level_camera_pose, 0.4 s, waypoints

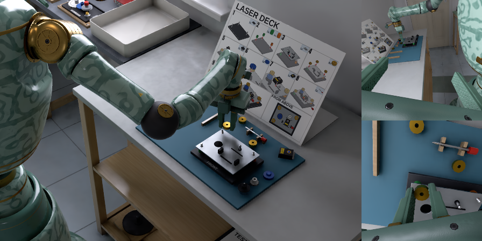R 133 1121 1281, 1 100 1, 91 0 -41, 24. L -469 938 1585, 72 22 -66, -68 39 -62, 110. Base. Camera 1195, 0 65 76, 100 0 0
R533780570501600501591500459024 L383735646572522434432539438110 B500500500

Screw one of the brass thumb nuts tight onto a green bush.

R530780570500600500595500469000
